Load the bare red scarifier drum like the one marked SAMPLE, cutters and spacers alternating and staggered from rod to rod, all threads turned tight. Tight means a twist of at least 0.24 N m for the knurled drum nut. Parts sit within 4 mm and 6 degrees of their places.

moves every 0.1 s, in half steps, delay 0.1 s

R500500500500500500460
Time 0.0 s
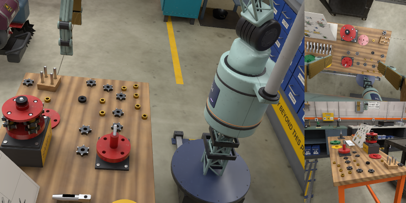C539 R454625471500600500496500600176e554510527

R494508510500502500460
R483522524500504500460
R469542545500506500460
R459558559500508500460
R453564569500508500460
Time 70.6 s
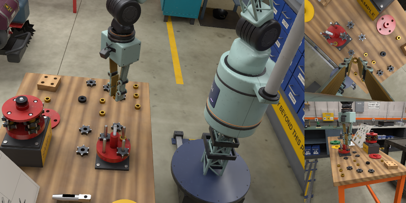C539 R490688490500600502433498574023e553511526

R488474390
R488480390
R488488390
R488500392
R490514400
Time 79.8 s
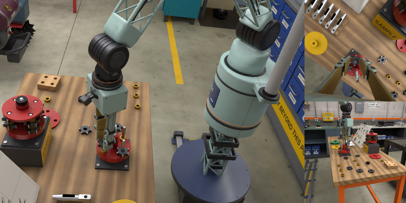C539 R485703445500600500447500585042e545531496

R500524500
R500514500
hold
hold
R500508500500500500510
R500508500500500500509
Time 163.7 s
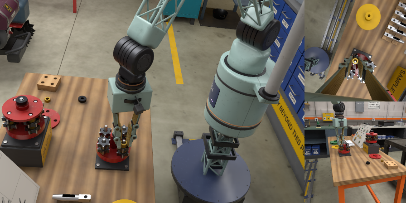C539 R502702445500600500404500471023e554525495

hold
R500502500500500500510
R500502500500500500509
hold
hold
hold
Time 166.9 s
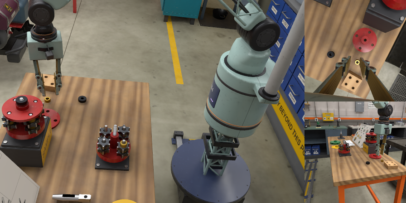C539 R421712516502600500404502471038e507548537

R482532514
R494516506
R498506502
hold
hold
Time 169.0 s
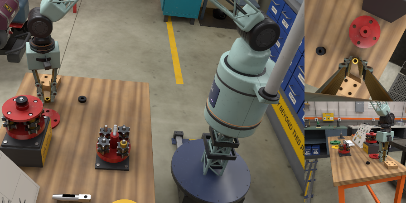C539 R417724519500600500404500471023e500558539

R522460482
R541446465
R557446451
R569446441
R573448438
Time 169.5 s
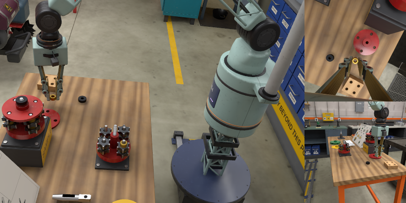C539 R427713510498600500404498471023e508548535

R573456436
R575460434
R575462434
R575462434
R577464434
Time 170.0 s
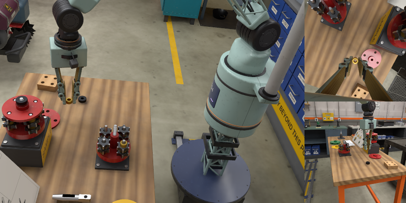C539 R447701493498600501404498471023e524534526

R579468434
R577470432
R577472432
R579476432
R579482432
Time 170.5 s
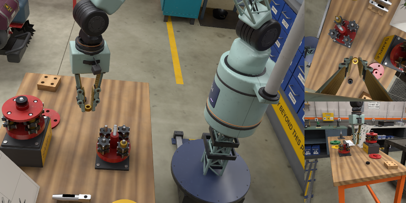C539 R468693475498600501404499471023e539524517

R573488436
R563498447498500496500
R541510463
R522516480
R508514492
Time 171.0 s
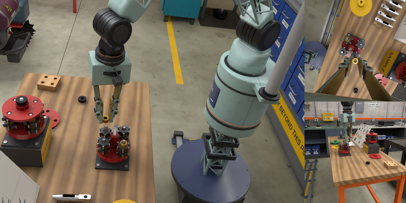C539 R484692462499600501404499471023e549520509

hold
hold
hold
R500514498
R500526498
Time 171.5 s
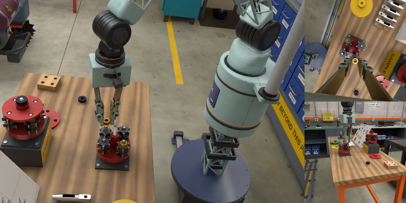C539 R485693461500600500404500471023e549521508

R498536498
R500534500
R500528500
R500520500
hold
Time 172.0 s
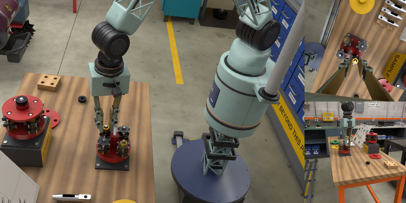C539 R484702461500600500404500471023e545526505

hold
R500502500
hold
R500502500500500500510
R500502500500500500509
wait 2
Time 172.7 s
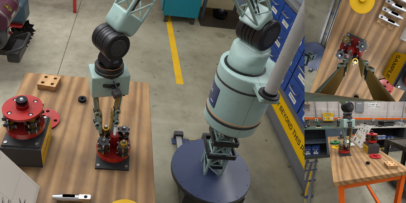C539 R484703461500600500404500471032e544526505

hold
hold
R496480502
R488460506
R466450517
R439456525500500500504
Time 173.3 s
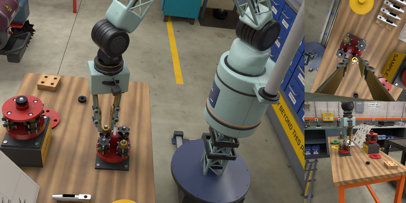C539 R483698462500600500404500471032e546524507

R417468538
R407480542500500500511
R399492544
R399500546502500500507
R401510546
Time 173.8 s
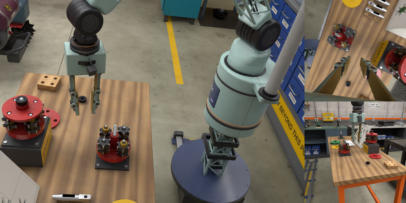C539 R462690471501600499404500471043e537527515

R401518544500500504503
R403528542
R405538542
R411552538
R421562536
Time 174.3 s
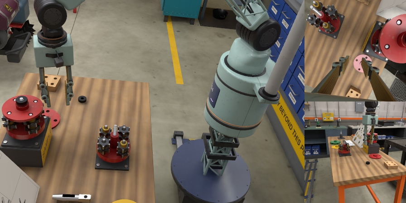C539 R436696483502600500404502470054e520540521

R441570527
R460572519
R480558508
R492540504
R498520502
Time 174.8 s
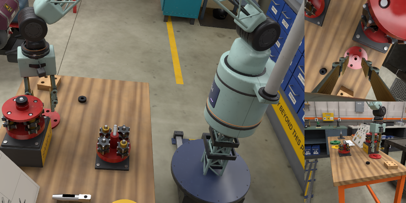C539 R422712489502600500404502471054e507555522

hold
hold
hold
R500516500
R500532500
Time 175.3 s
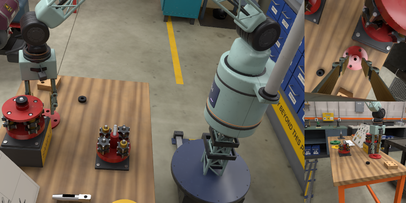C539 R421715489500600500404500471054e507556522

R500536500
R500528500
R500514500
hold
hold
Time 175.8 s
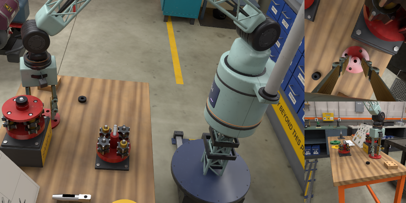C539 R421722489500600500404500471054e504560521

R500500500500500500460
R500500500500500500460
R500500500500500500460
R500500500500500500460
R500500500500500500490
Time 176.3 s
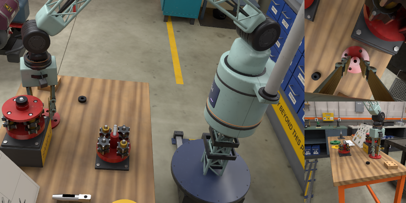C539 R421722489500600500404500471039e504560521

R500500500500500500490
R500500500500500500490
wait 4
R500476500
R500448500
R502408500500498500500
R502384498500496500500
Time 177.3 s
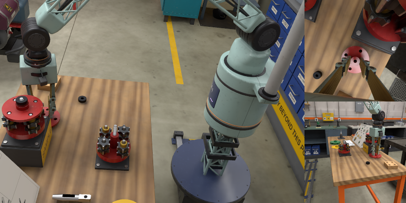C539 R421718489500600500404500471039e506557522

R508378496500494498500
R514380494500492498500
R522388488500488500500
R534390481502484500500
R547398475502480500500
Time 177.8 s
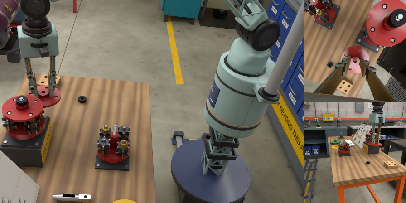C539 R424688488500600499407500464039e518541525

R559408469500478498500
R575422462500476498500
R585440456500474498500
R595460452502472498500
R597476450500470496500
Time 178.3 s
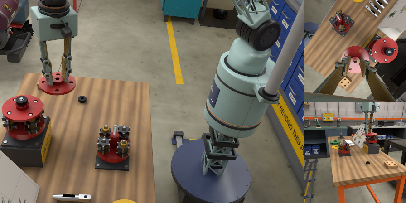C539 R442667479499600500417499445039e536524524

R601490448500470496500
R599502450500470496500
R599516450500470496500
R595524452500472496500
R593532454500472496500
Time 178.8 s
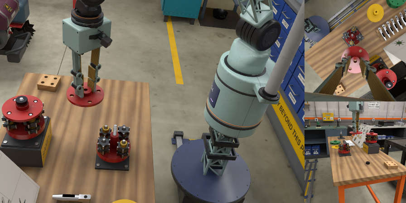C539 R468667465499600500436499424039e551515518

R591538456500470496500
R579544460500470498500
R563544467500474498500
R542534479498480496500
R522522490498488496500
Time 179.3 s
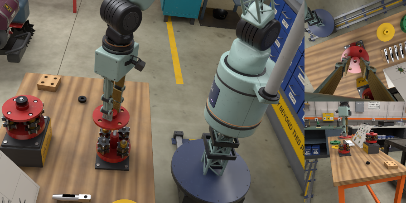C539 R490679454498600501458500409039e559515509

R508506498498494498500
hold
R500494502
hold
R500498500
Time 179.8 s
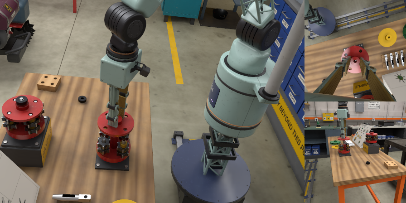C539 R493683453500600500464500407039e558515508

R500508500
R500522500
R500528500
R500528500
R500528500500500500500
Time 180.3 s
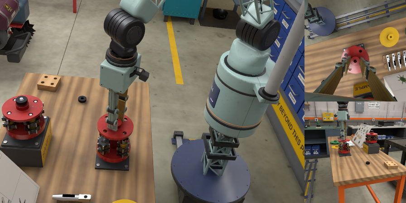C539 R493688453500600500464500407039e556518506

R502528500
R500524500
R500520500
R502508500
hold
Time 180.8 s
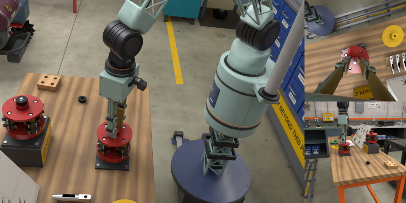C539 R493696453500600500464500407039e552522503

hold
R500502500500500500510
R500502500500500500509
hold
hold
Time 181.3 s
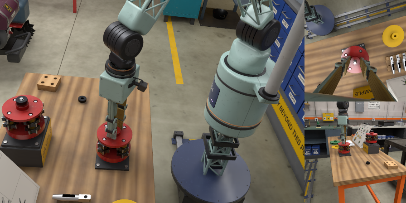C539 R493696453500600500464500407047e552522502

hold
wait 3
R500476502
R496454508
R489442524
R477450540500498498500
